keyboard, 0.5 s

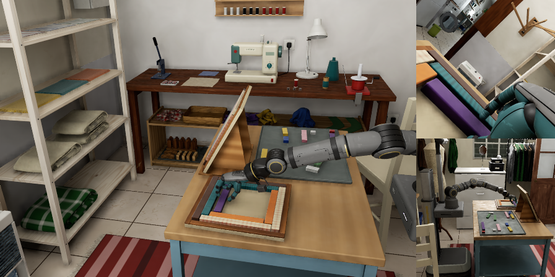R 36 671 1049, -32 94 9, -90 -34 27, 15, tips 13 20 104, 14 59 105, 5 37 55. Base. Camera 702, -1 40 92, 100 3 0

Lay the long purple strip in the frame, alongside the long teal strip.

> a6 r4 w2 i1 j2 index -1 2 0 middle 0 -1 1
